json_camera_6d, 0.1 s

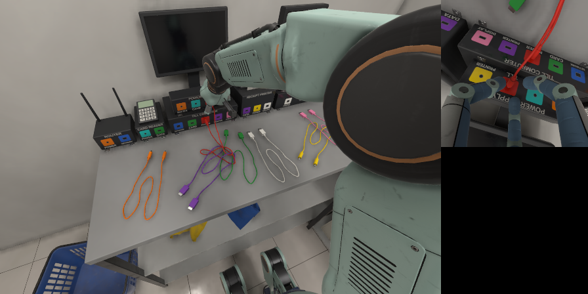R -32 -167 645, -15 8 98, -98 10 -16, 29, tips 0 -23 147, 20 11 146, -20 11 147. Base. Head -21 47. Camera 490, 0 -68 -73
{"arm": {"position": [-0.032, -0.167, 0.645], "rotation": [0.108, 0.992, -0.067, -0.983, 0.096, -0.159], "gripper": 0.029, "thumb": [0.000, -0.023, 0.147], "index": [0.020, 0.011, 0.146], "middle": [-0.020, 0.011, 0.147]}, "base": [0.000, 0.000, 0.000], "head": [-0.360, 0.820]}

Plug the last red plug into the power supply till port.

{"arm": {"position": [-0.033, -0.167, 0.650], "rotation": [0.215, 0.976, 0.022, -0.951, 0.215, -0.221], "gripper": 0.029, "thumb": [0.000, -0.023, 0.146], "index": [0.020, 0.011, 0.146], "middle": [-0.020, 0.011, 0.147]}, "base": [0.000, 0.000, 0.000], "head": [-0.360, 0.820]}
